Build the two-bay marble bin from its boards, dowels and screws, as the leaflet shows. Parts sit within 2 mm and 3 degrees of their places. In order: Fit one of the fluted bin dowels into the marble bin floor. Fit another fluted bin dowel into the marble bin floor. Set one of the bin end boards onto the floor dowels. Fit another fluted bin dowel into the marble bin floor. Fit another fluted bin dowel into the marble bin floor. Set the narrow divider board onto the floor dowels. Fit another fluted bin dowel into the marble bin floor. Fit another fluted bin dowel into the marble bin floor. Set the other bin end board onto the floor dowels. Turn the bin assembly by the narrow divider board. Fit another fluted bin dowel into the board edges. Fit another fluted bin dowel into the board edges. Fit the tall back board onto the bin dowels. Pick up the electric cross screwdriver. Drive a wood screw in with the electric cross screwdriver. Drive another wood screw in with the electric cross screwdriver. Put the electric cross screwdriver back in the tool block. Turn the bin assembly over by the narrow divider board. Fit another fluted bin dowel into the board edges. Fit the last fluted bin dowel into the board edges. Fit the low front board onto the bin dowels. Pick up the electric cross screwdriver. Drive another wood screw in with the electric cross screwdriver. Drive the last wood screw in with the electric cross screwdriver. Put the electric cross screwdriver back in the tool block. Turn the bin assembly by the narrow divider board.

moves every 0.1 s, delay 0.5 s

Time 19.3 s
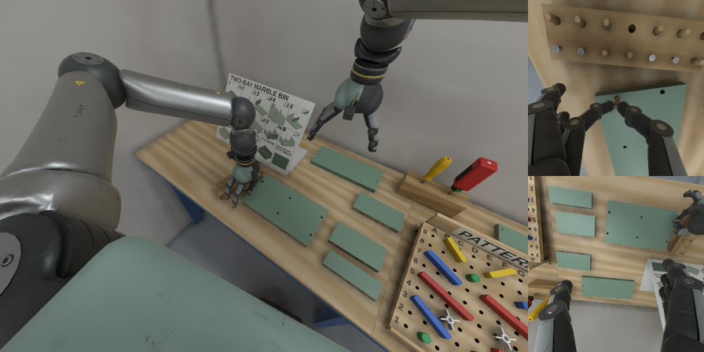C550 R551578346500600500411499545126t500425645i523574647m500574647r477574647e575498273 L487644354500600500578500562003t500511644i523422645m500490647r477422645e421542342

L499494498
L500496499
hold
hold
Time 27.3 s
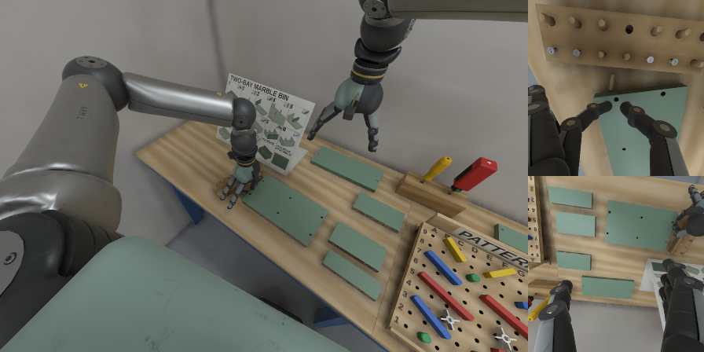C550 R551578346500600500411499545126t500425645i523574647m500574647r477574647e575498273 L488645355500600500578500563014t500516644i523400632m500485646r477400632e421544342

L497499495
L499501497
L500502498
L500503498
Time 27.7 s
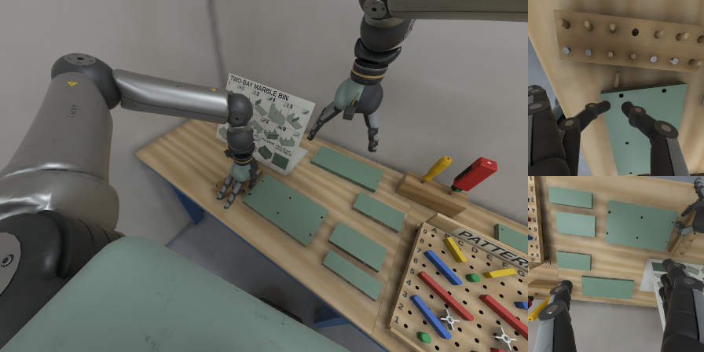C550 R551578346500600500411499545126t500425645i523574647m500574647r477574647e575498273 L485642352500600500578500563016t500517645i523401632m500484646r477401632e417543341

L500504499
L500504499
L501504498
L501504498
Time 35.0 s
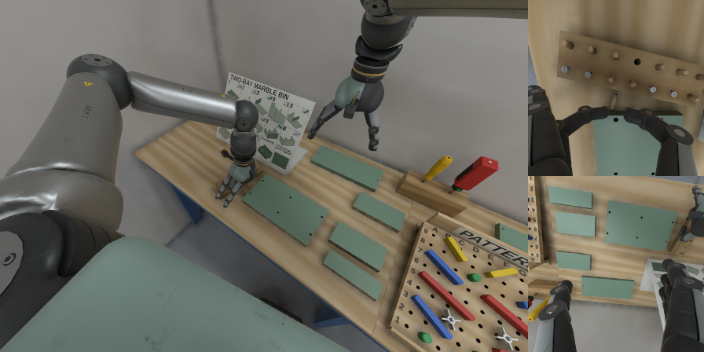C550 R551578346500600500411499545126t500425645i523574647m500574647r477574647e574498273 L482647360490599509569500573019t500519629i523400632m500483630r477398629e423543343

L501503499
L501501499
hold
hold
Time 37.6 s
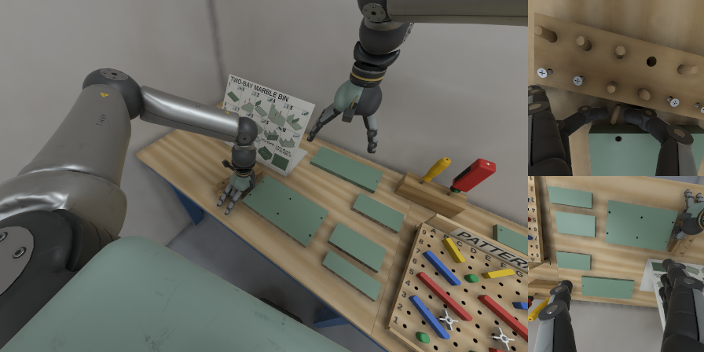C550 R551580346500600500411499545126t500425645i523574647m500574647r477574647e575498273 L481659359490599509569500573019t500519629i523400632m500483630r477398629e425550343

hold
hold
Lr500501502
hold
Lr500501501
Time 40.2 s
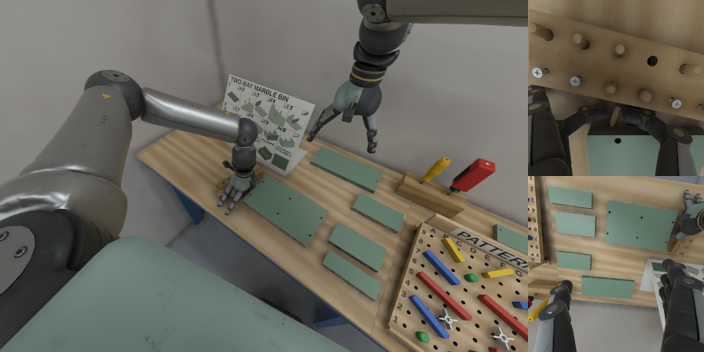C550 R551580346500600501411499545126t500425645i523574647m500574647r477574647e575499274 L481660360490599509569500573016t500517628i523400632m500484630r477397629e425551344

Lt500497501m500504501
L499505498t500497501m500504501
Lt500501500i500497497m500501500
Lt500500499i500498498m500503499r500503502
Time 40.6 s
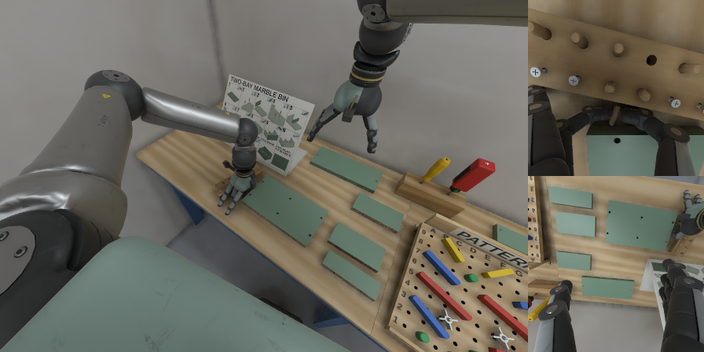C550 R551580346500600501411499545126t500425645i523574647m500574647r477574647e575499274 L481660360490599509569500573008t500514628i523401632m500489630r477396628e425551344

L499504498i500501500m500504498r500505504
Lt500499500i500502501r500507506
L499504498i500502501r500506505
Li500501501r500506505
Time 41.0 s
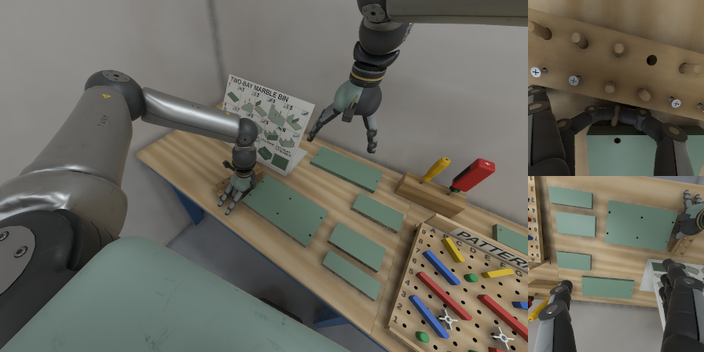C550 R551580346500600501411499545126t500425645i523574647m500574647r477574647e575499274 L481660360490599509569500573004t500512628i523401632m500491630r477396628e425551344

hold
hold
hold
hold
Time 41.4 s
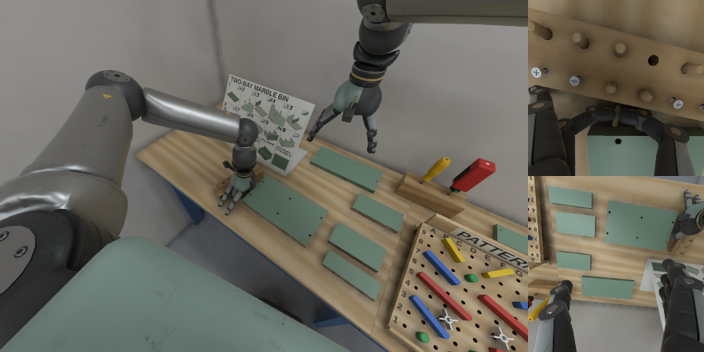C550 R551580346500600500411499545126t500425645i523574647m500574647r477574647e575499274 L481660360490599509569501573003t500513627i523404635m500492629r477397629e426551344

L500505499
hold
L500504499i500502502r500506505
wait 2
L500500499
L500499499
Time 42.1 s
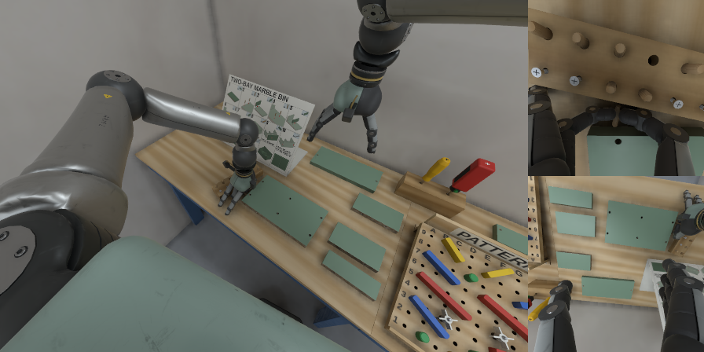C550 R551580346500600501411499545126t500425645i523574647m500574647r477574647e575499274 L481660360490599508569501573003t500513627i523403634m500492629r477397629e426551344

L500497499
L500493498t500497500r500506505
L500491498m500503499r500506505
L500490499t500496499i500502502m500504499r500506505
L500489499t500496498i500503502m500506498r500507505
L501489499i500504503m500505498r500507504
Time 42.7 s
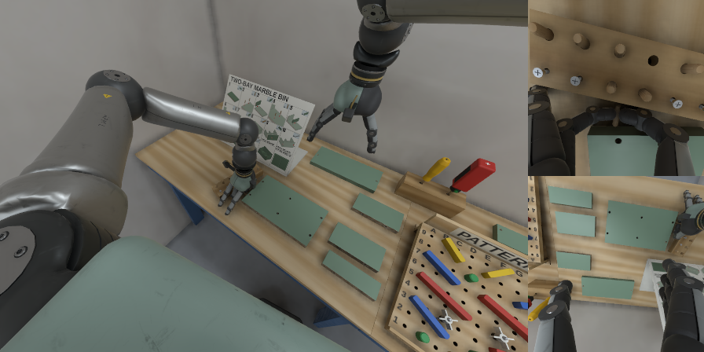C550 R551580346500600500411499545126t500425645i523574647m500574647r477574647e575499273 L481660359490599508569501573003t500513628i523404635m500493629r477399630e425550344

L501491498t500498499i500502501m500503499r500506504
L501492498i500498498r500505503
L500495499
Li500495496m500504498r500501500
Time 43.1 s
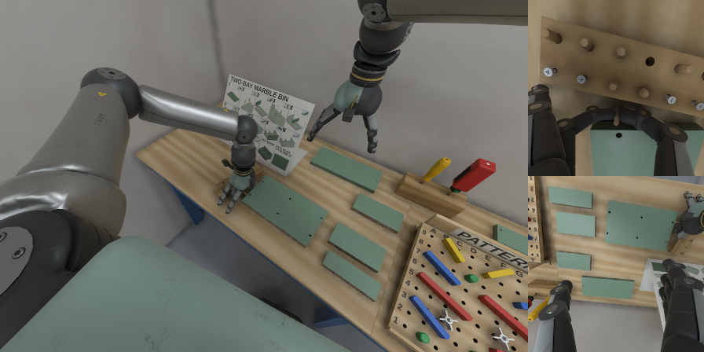C550 R551580346500600500411499545126t500425645i523574647m500574647r477574647e575498273 L481656359490599509569500573002t500512628i523405636m500492630r477405636e424549343

hold
hold
hold
hold
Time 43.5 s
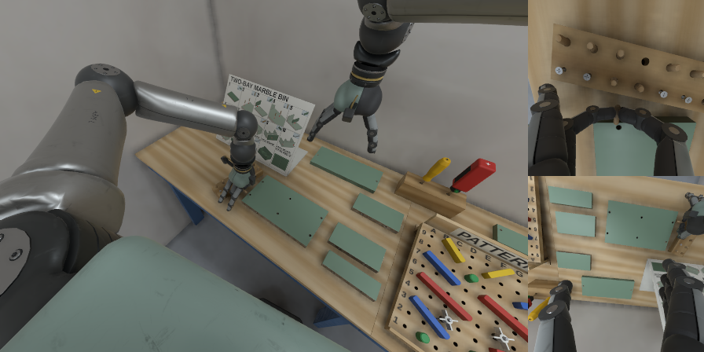C550 R551580346500600500411499545126t500425645i523574647m500574647r477574647e575498273 L481653359490599509569500573002t500512628i523411640m500492630r477413640e423547343

Ri500505498r500505498
Ri500514493r500514493
Ri500523487r500523487
hold
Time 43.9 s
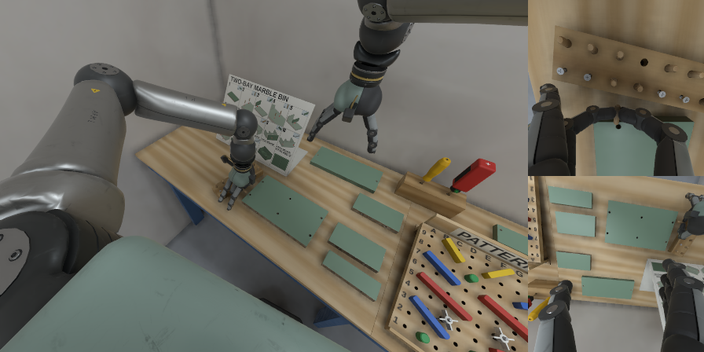C550 R551580346500600500411499545126t500425645i523574647m500574647r477574647e575498273 L481653359490599509569500573002t500512629i523411640m500493630r477413640e423547343

Ri500513491r500513491
Ri500510492r500510492
hold
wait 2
Re500506504
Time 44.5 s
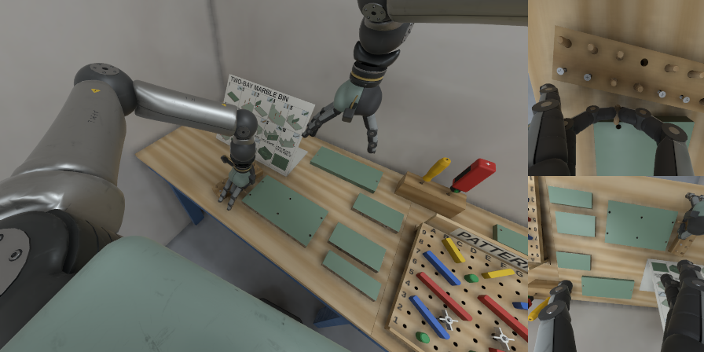C550 R551580346500600500411499545126t500425645i523593637m500574647r477593637e575498273 L481653359490599509569500573002t500512629i523411640m500493630r477413640e423547343

Re503510507
R500500498t500501500m500499500 L501498499
R495502496502495500500t500505500m500495500 L501492499
R488505493504489501500t500508500m500492500 L500484498
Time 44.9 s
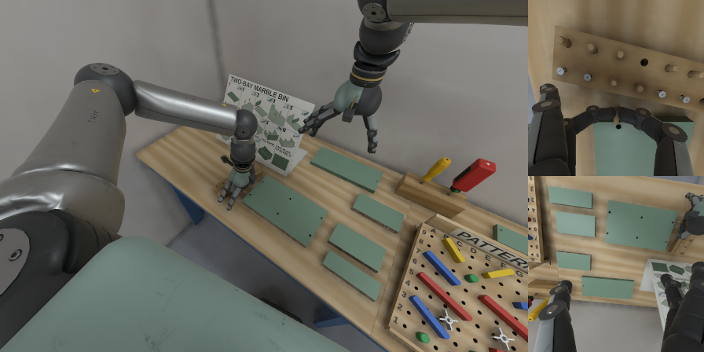C550 R551580346500600500411499545126t500424645i523602629m500574647r477602629e575498273 L481653359490599509569500573002t500512629i523411640m500493630r477413640e423547343

R483507490506484501500t500510500m500490500e511497493 L502477495497502498500
R481508489507481500500t500510500m500490500 L505473493493505495500e490483495
R482507489508479500500t500509500m500489500 L508475492490508492500e489480494
R484507491509478500500t500508499m500489499 L509479491489509491500
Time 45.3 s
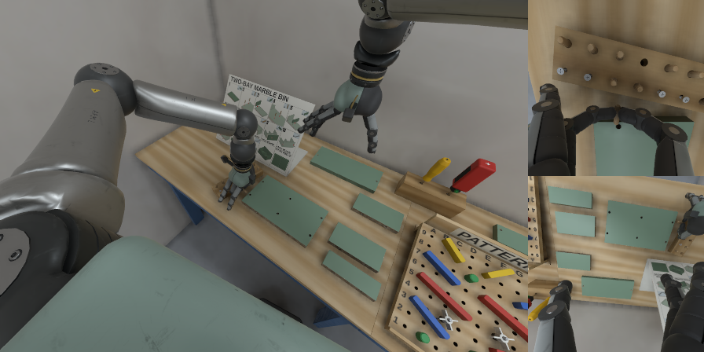C550 R551580346500600501411499545126t500425645i523602629m500574647r477602629e576501274 L481653359490599509569500573002t500512629i523411640m500493630r477413640e423547343

R485507492509478499500t500506499m500489499e513503497 L510482490489509491500
R486507492508479498500t500506500m500489500 L510485491489508491500
R486506492508479498500t500507500m500489500 L509485492489508490500
R487506492509479497500t500508500m500489500 L508486491490509490500
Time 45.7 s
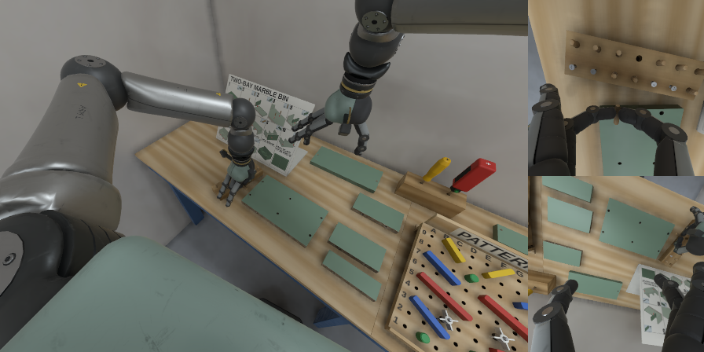C550 R543583343498600510402496520108t500436646i523602629m500561647r477602629e582498271 L482642358495600503572501569002t500512629i523411640m500493630r477413640e419540341

R487505492509479497500t500509500m500488500 L508486490491509489500
R487505492509479496500t500509500m500488500 L509486490490508489500
R488505492509480495500t500509500m500488500 L508487491490508489500
R488506493509480495500t500509500m500488500e499496497 L509486491491508488500
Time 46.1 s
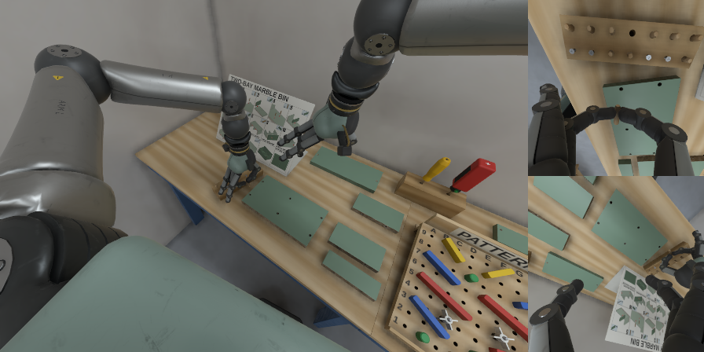C550 R536586341496598521401499487088t500443645i523602629m500548646r477602629e587499269 L486636354508599486581502559002t500512629i523411640m500493630r477413640e414539339

R488506493509480494500t500509500m500488500 L509486490491508488500
R488505492510480494500t500509500m500489500 L510485489492508488500
R489505492510480493500t500510500m500495500 L510484488492507488500
R489505493510481492500t500511500m500496500 L511484489493505489500
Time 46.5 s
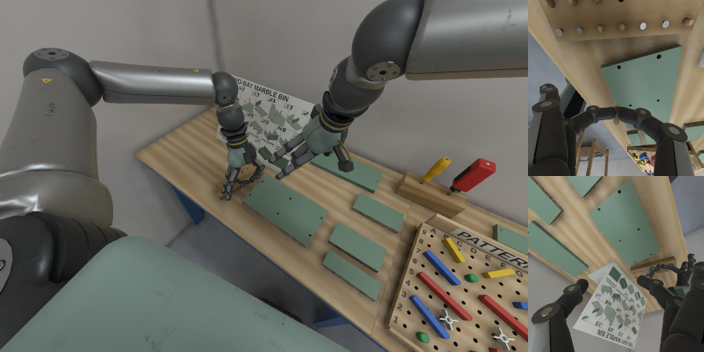C550 R530589338493594533410508457066t500452645i523602629m500535647r477602629e588498267 L490630350520593470588496548002t500512629i523411640m500493630r477413640e411540338

R488506493510481492500t500512500 L509487491495504492500
R488506493510481491500t500513499 L506491493497503496500
R488505493510482491500t500504499m500495499e488496502 L503495495499501498500
R488505492510483491500t500514495i500496503m500478491r500496503
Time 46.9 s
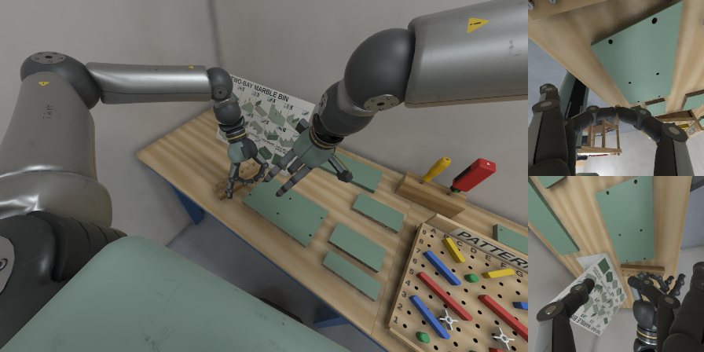C550 R525591336491590543428524435043t500461645i523602629m500522647r477602629e587496266 L494624345532584455591486538002t500512629i523411640m500493630r477413640e410541337

R487506492511483490500t500502500i500501500m500500501r500501500
R487506492511483489500t500504501m500505502
R487506493511483488500t500500502
R486507492511483488500m500506501
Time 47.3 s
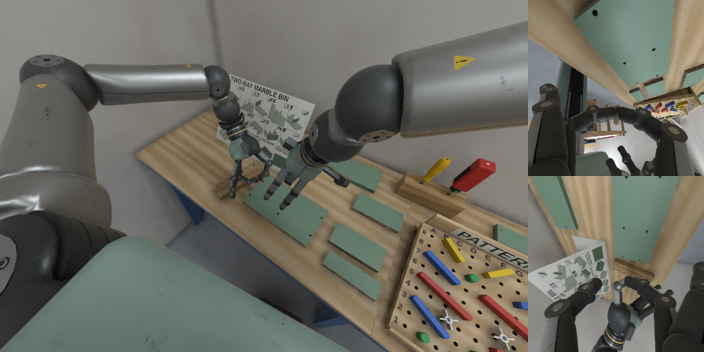C550 R519594334489584553453543423029t500473645i523602629m500520647r477602629e583495267 L498619342537577448592479534002t500512629i523411640m500493630r477413640e409542337

R485507491511484488500
R485507492511485487500e470498506
R483508493511485486500e464500506
R482510494511486487500e463504508
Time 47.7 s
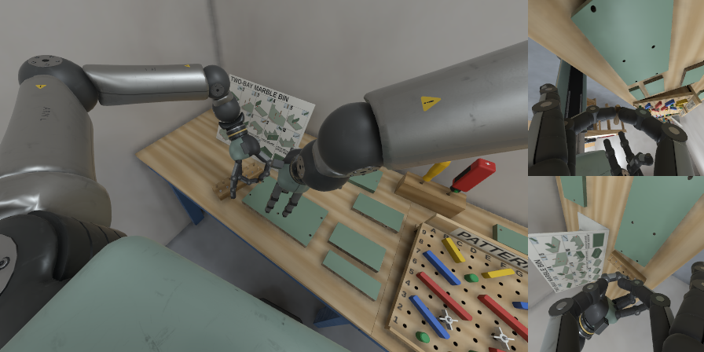C550 R514597332487577563481560423020t500478644i523602629m500516646r477602629e576493269 L497619342537577448591479535002t500512629i523411640m500493630r477413640e409542337

R483513498510487488500e471514514
R486514504508490490500e483522519
R491512507505494494500e496523517
R496509508e504519513
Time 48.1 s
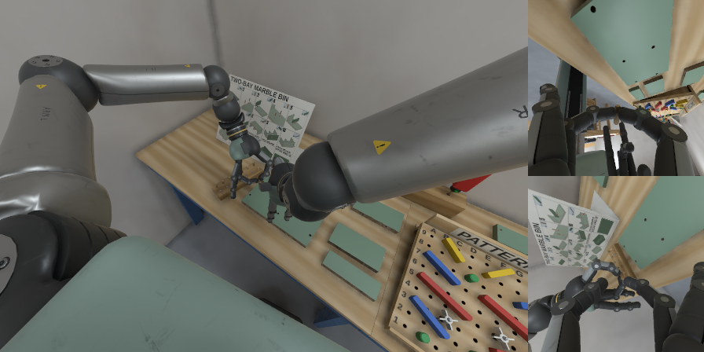C550 R507600329486569571512573433022t500479645i523603629m500519647r477603629e563493272 L497619342537577448591479535002t500512629i523411640m500493630r477413640e409542337

R499504504e505511508
R500500500e503504503
Re501502501
hold
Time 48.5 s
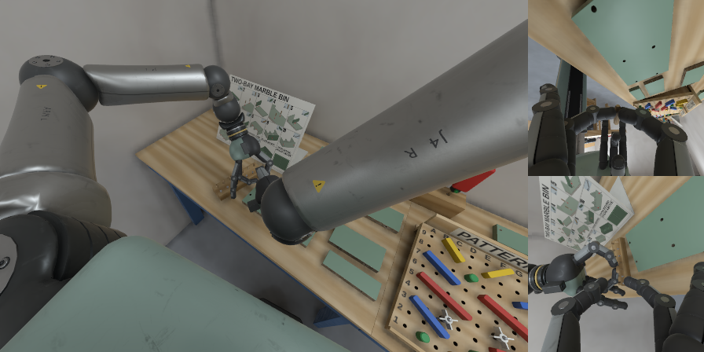C550 R500606330484562577536576446022t500479645i523603629m500519647r477603629e554500278 L498619342537577448591479535002t500512629i523411640m500493630r477413640e410542337

hold
hold
R501499498 L501500499
R501499497
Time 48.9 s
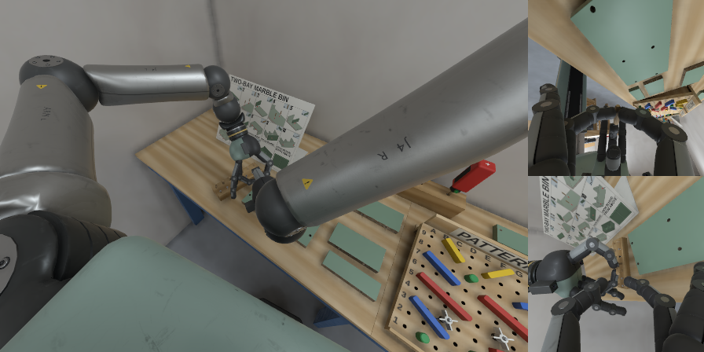C550 R499608332484561578537577447022t500479645i523603629m500519647r477603629e555503280 L498619342537577448591479535002t500512629i523411640m500493630r477413640e409542337

hold
hold
R500502501t500502500m500499500e504507504
R501506504t500503499i500499501m500497499r500499501e508513508
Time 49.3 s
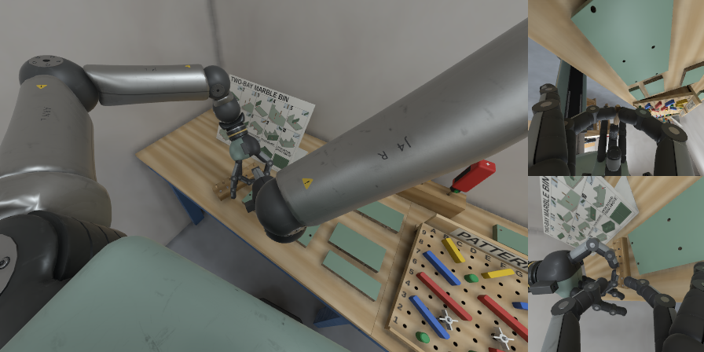C550 R499608332484561578537577447022t500479645i523603629m500519647r477603629e556503280 L498619342537577448591479535002t500512629i523411640m500493630r477413640e409542337

R501508506t500509497i500496504m500487496r500496504e510516510
R501508506t500501500i500500501m500498500r500500501e510516509
R500507506t500507498i500497502m500491497r500497502e509516508
R499505506t500497501i500501499m500505502r500501499e509516508
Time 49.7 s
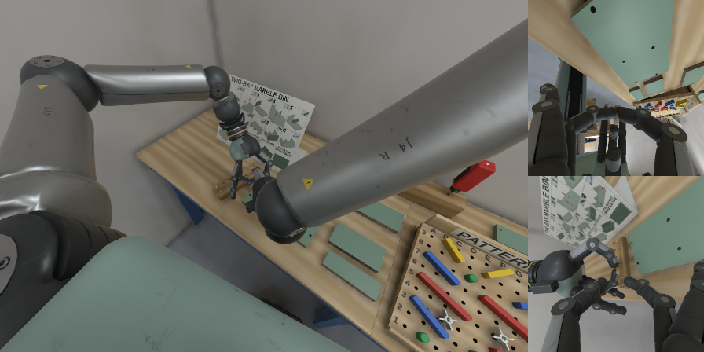C550 R499608332484561578537577447022t500479645i523603629m500519647r477603629e556504280 L498619342537577448591479535002t500512629i523411640m500493630r477413640e409542337

R499504505i500502498r500502498e509515507
R499503503e509514506
R499502501e508513505
R500501501e508511504
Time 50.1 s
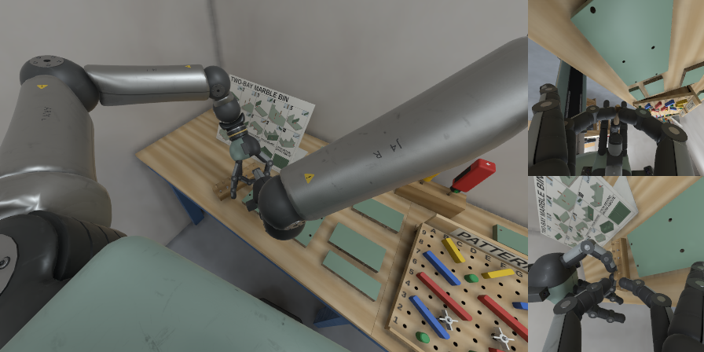C550 R499612336484561578537577447011t500484644i523601631m500513645r477601631e560510284 L498619342537577448591479535002t500512629i523411640m500493630r477413640e409542337

Re505507502
Ri500503497r500503497
hold
hold
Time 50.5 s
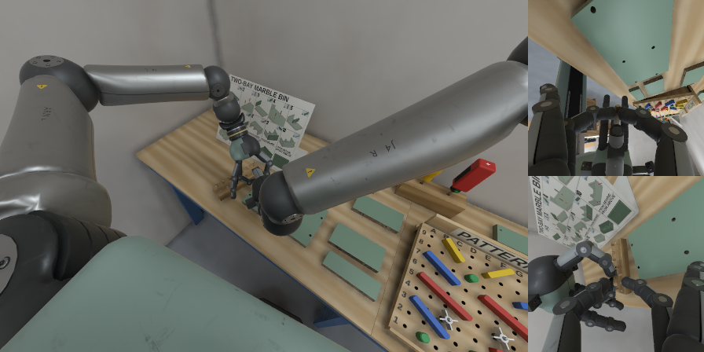C550 R499614338484561577537576447017t500482644i523600631m500516646r477600631e563516286 L498619342537577448591479535002t500512629i523411640m500493630r477413640e409542337

R500499498r500504497
Ri500504497
R500499498r500503497
Ri500503497r500501499
R500499498i500501499
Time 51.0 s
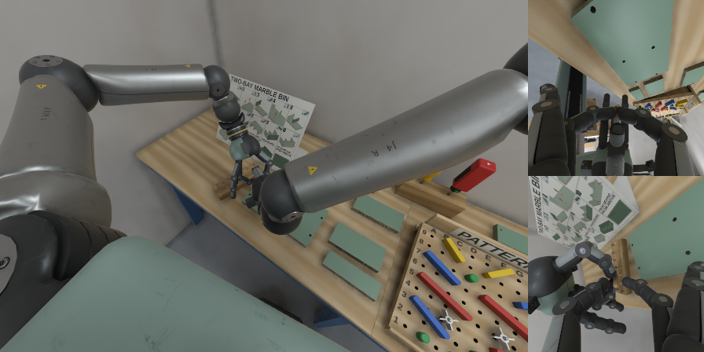C550 R499614338484561578537577447017t500482644i523600631m500516646r477600631e565517287 L498619342537577448591479535002t500512629i523411640m500493630r477413640e409542337

hold
hold
Rt500502500m500497500
R500500498500501501500t500504500m500496500
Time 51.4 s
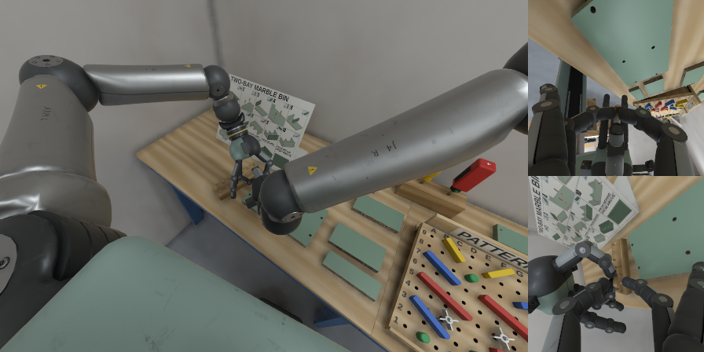C550 R499614338484561578537577447017t500481644i523603629m500516646r477603629e564517287 L498619342537577448591479535002t500512629i523411640m500493630r477413640e409542337

R500500498500500500500m500495500
R500499499t500504500m500495500
Rt500504500m500495500
Rt500504500m500495500
Rt500504500m500495500
Rt500501500i500499501m500497499r500499501
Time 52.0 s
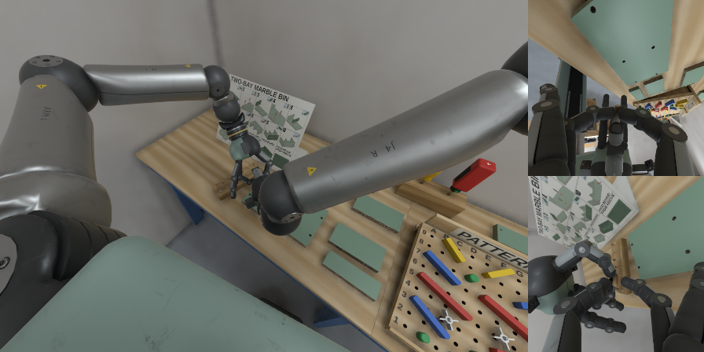C550 R499614338484561578536577447012t500484644i523603629m500513646r477603629e564517287 L498619342537577448591479535002t500512629i523411640m500493630r477413640e409542337

Rt500503498i500497503m500493496r500497503
Rt500506497i500494505m500488494r500494505
Ri500494505r500494505
Rt500507497i500494505r500494505
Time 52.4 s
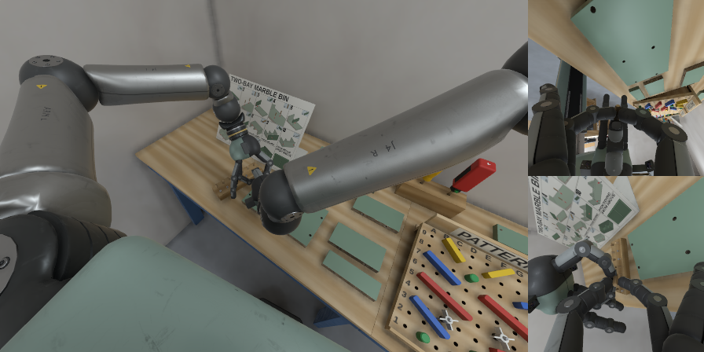C550 R499614338484561577537576447005t500487645i523603629m500510647r477603629e564517287 L498619342537577448591479535002t500512629i523411640m500493630r477413640e409542337

Ri500494505r500494505
Ri500494505r500494505
Rt500505499i500496503m500492497r500496503
Rt500502499i500501499m500497499r500501499
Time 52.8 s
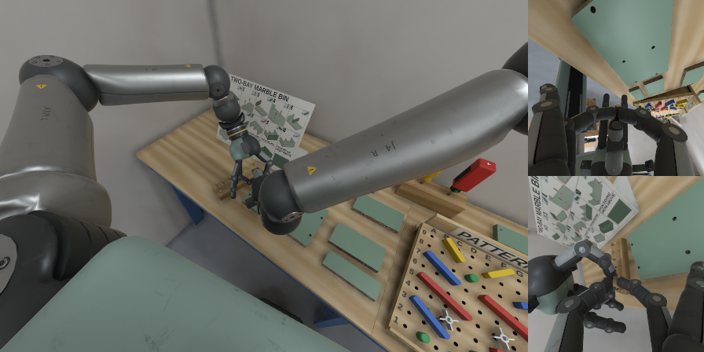C550 R499614338484561577537576447004t500487644i523598633m500509646r477598633e564517287 L498619342537577448591479535002t500512629i523411640m500493630r477413640e409542337

R501499498500501501500t500499500i500504497m500501500r500504497
R501499498500500500500
Rt500499500m500501500
R501499499t500499500
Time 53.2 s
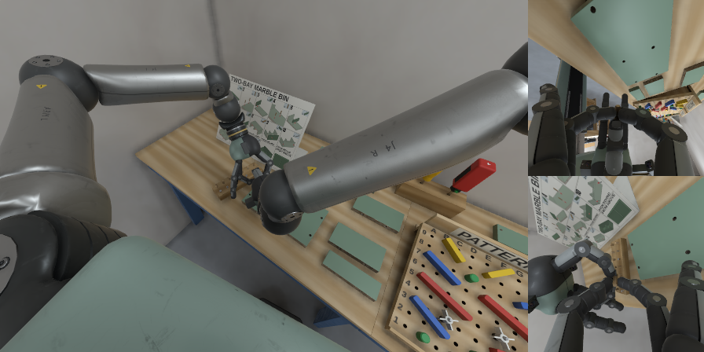C550 R499614338484561577537576447004t500488644i523592638m500509646r477592638e564517287 L498619342537577448591479535002t500512629i523411640m500493630r477413640e409542337

Rt500497500m500503500
R501499499t500496500
Rt500497500
Ri500503497m500503500r500503497
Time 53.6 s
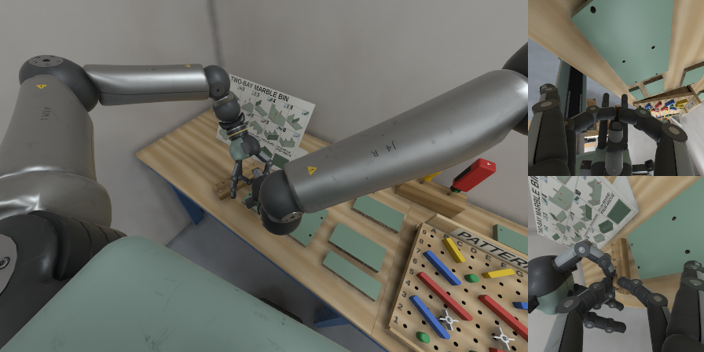C550 R499614338484561577537576447007t500486645i523596635m500510647r477596635e564517287 L498619342537577448591479535002t500512629i523411640m500493630r477413640e409542337

Ri500504496m500503500r500504496
Rt500501500i500506495m500498500r500506495
Rt500504500m500495500
R501499498500501501500
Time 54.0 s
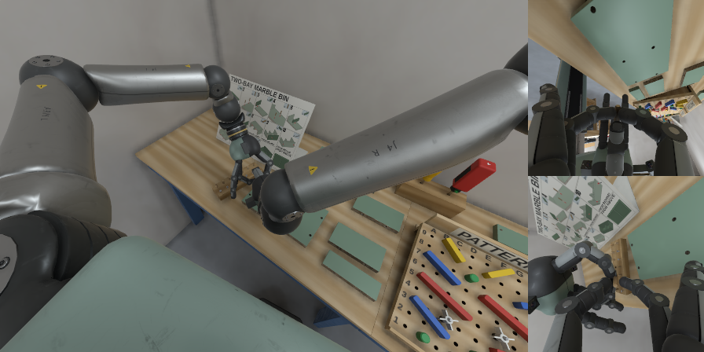C550 R499614338484561577537576447013t500483645i523597635m500513647r477597635e565517287 L498619342537577448591479535002t500512629i523411640m500493630r477413640e409542337

R501499498501500500500t500504500m500495500
Rt500504500m500495500
R500500499t500504500m500497500
Rt500502499m500496498
Rt500504498i500498502m500491495r500498502
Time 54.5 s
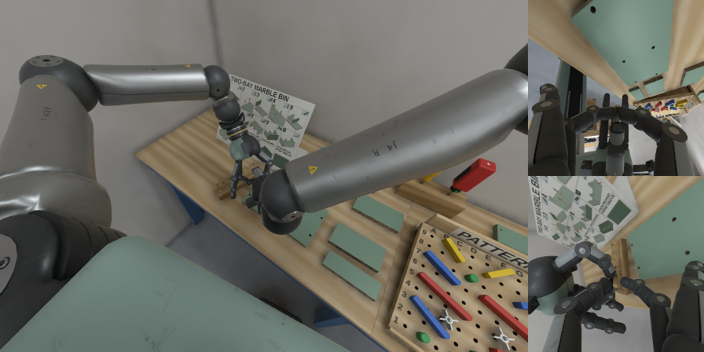C550 R499614338484561577536576447010t500484645i523601631m500512647r477601631e565517287 L498619342537577448591479535002t500512629i523411640m500493630r477413640e409542337

Rt500506497i500494505m500488494r500494505
Ri500492507r500492507
Rt500507497i500493506r500493506 Lt500497498
Ri500494505r500494505 Lr500500501
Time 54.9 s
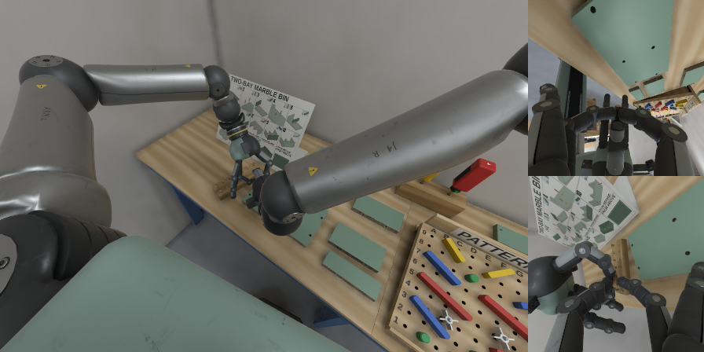C550 R499614338484561578537577448005t500487645i523602630m500510648r477602630e564517287 L498619342537577448591479535002t500512629i523411640m500493630r477413640e409542337

Ri500494504r500494504 Li500495497r500501501
Ri500495504r500495504 Li500496497r500502501
Lr500503501
Ri500496503r500496503 Li500499499r500501501
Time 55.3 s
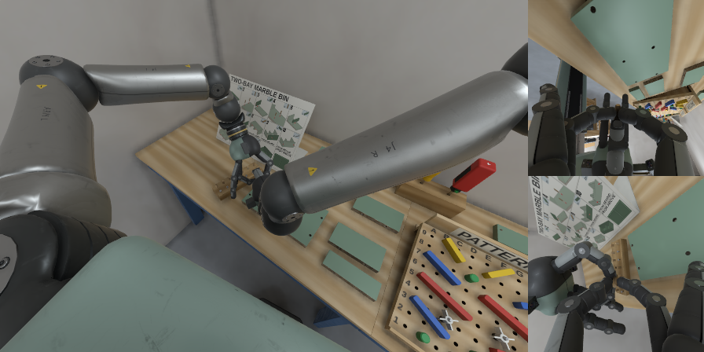C550 R499614338484561578537577448004t500487645i523597634m500508646r477597634e564517287 L498619342537577448591479535002t500512629i523411640m500493630r477413640e409542337

Lt500499500i500501501m500501500r500499500
Ri500499501r500499501 Lt500501500i500502502m500499500r500498499
hold
Lt500502500i500501501m500498500
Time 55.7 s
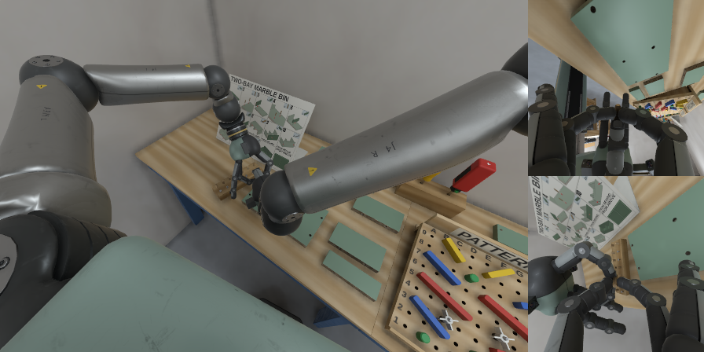C550 R499614338484561578537577448004t500487644i523590639m500508646r477590639e564517287 L498619342537577448591479535002t500512629i523408638m500493630r477414641e409542337

hold
Lt500504500m500496500
Lt500507500i500496497m500492500r500495497
Lt500509500i500494496m500490500r500490494
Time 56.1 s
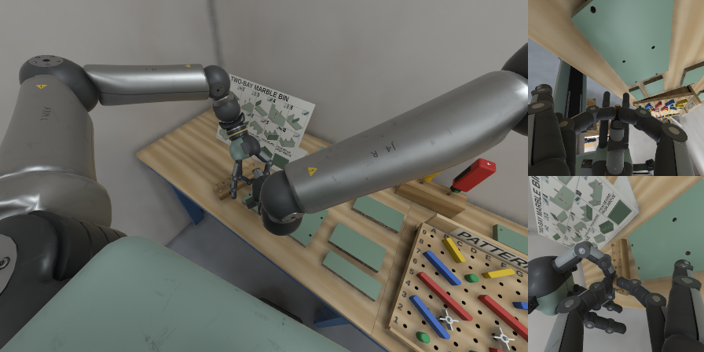C550 R499614338484561578537577448004t500487644i523587641m500508646r477587641e564517287 L498619342537577448591479535003t500513629i523409638m500492630r477414641e409542337

Lt500506500i500495496r500489492
Lt500503500i500495496m500495500r500490492
Li500493494
Li500493494r500498498
